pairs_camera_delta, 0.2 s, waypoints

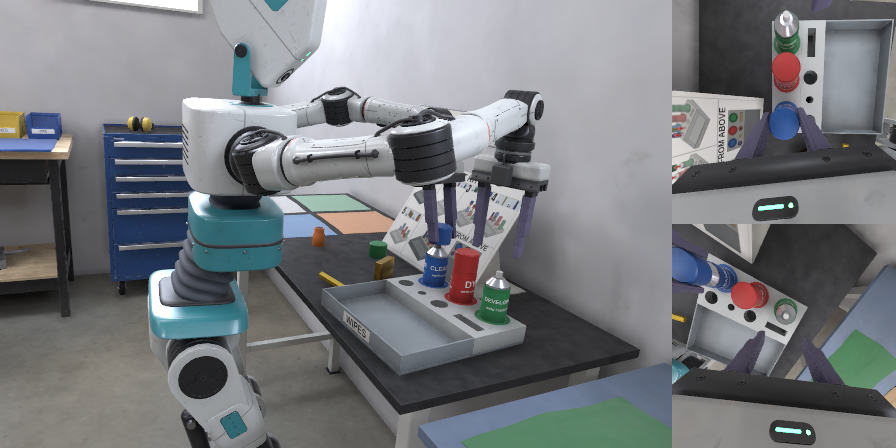R 311 41 970, -7 96 28, 73 24 -64, 70. L 245 25 1160, 8 99 9, -79 11 -60, 50. Base. Camera 489, 8 -96 -28

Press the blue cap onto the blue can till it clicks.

L: position x=+0 y=+6 z=+2 grip=-2 | base forward=+0 left=+0 turn_left=+0.0
